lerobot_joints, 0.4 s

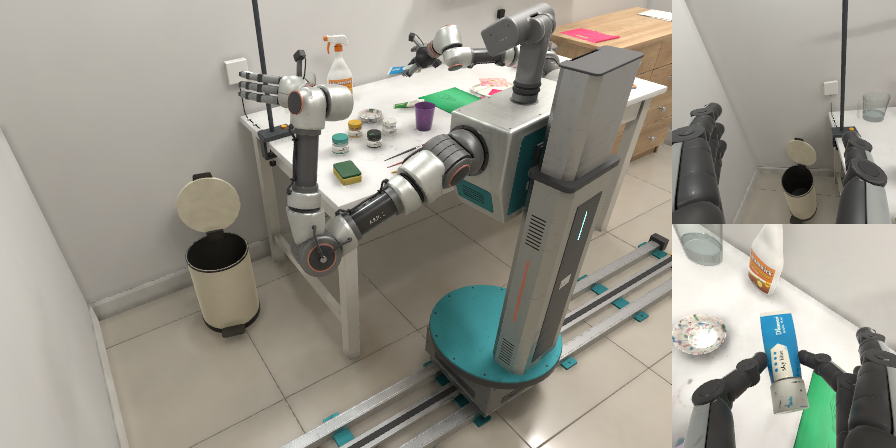R joints 94 48 -84 121 46 -81 134, 689 -228 929, 79 0 -61, 31 -86 41, 30, tips 0 -26 145, 23 83 143, 0 22 146, -23 86 142. L joints 18 64 54 128 -112 85 -89, 438 502 1118, 99 8 -7, 6 -96 -27, 126, tips 0 76 145, 23 -74 147, 0 -74 147, -23 -74 147. Torso joints 445. Base. Camera -607 1068 1535, 66 -47 -59, -61 -79 -5
{"right_j1.pos": 93.8, "right_j2.pos": 47.7, "right_j3.pos": -84.4, "right_j4.pos": 120.7, "right_j5.pos": 46.1, "right_j6.pos": -80.9, "right_j7.pos": 134.3, "right_grip.pos": 24, "right_thumb_x.pos": 0.0, "right_thumb_y.pos": -25.9, "right_thumb_z.pos": 144.6, "right_index_x.pos": 23.0, "right_index_y.pos": 82.8, "right_index_z.pos": 143.3, "right_middle_x.pos": 0.0, "right_middle_y.pos": 21.5, "right_middle_z.pos": 145.8, "right_ring_x.pos": -23.0, "right_ring_y.pos": 85.9, "right_ring_z.pos": 141.9, "left_j1.pos": 18.2, "left_j2.pos": 63.7, "left_j3.pos": 53.5, "left_j4.pos": 127.9, "left_j5.pos": -112.2, "left_j6.pos": 84.5, "left_j7.pos": -89.0, "left_grip.pos": 100, "left_thumb_x.pos": 0.0, "left_thumb_y.pos": 75.8, "left_thumb_z.pos": 144.9, "left_index_x.pos": 23.0, "left_index_y.pos": -74.1, "left_index_z.pos": 146.5, "left_middle_x.pos": 0.0, "left_middle_y.pos": -74.1, "left_middle_z.pos": 146.5, "left_ring_x.pos": -23.0, "left_ring_y.pos": -74.1, "left_ring_z.pos": 146.5, "t1.pos": 444.6, "forward.pos": 0.0, "left.pos": 0.0, "turn_left.pos": 0.0}

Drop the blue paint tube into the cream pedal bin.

{"right_j1.pos": 93.8, "right_j2.pos": 47.5, "right_j3.pos": -84.4, "right_j4.pos": 120.5, "right_j5.pos": 46.0, "right_j6.pos": -80.9, "right_j7.pos": 134.4, "right_grip.pos": 12, "right_thumb_x.pos": 0.0, "right_thumb_y.pos": -7.9, "right_thumb_z.pos": 138.6, "right_index_x.pos": 23.0, "right_index_y.pos": 83.0, "right_index_z.pos": 143.2, "right_middle_x.pos": 0.0, "right_middle_y.pos": -4.5, "right_middle_z.pos": 134.9, "right_ring_x.pos": -23.0, "right_ring_y.pos": 86.2, "right_ring_z.pos": 141.7, "left_j1.pos": 18.2, "left_j2.pos": 63.6, "left_j3.pos": 53.4, "left_j4.pos": 127.8, "left_j5.pos": -112.2, "left_j6.pos": 84.4, "left_j7.pos": -89.1, "left_grip.pos": 100, "left_thumb_x.pos": 0.0, "left_thumb_y.pos": 75.8, "left_thumb_z.pos": 144.9, "left_index_x.pos": 23.0, "left_index_y.pos": -74.1, "left_index_z.pos": 146.5, "left_middle_x.pos": 0.0, "left_middle_y.pos": -74.1, "left_middle_z.pos": 146.5, "left_ring_x.pos": -23.0, "left_ring_y.pos": -74.1, "left_ring_z.pos": 146.5, "t1.pos": 444.6, "forward.pos": 8.9, "left.pos": 76.4, "turn_left.pos": 11.1}
